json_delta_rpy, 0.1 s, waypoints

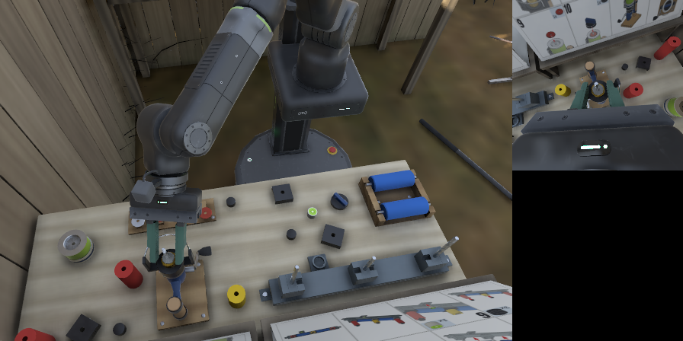R 629 -438 151, 65 -15 -74, -22 -98 0, 33. Camera 868 -321 750, -55 9 -83, 14 99 1

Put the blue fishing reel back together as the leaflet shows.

{"arm": {"position": {"x": 0.0, "y": 0.0, "z": 14.9}, "rotation": {"roll": -0.1, "pitch": 0.3, "yaw": 0.0}}}
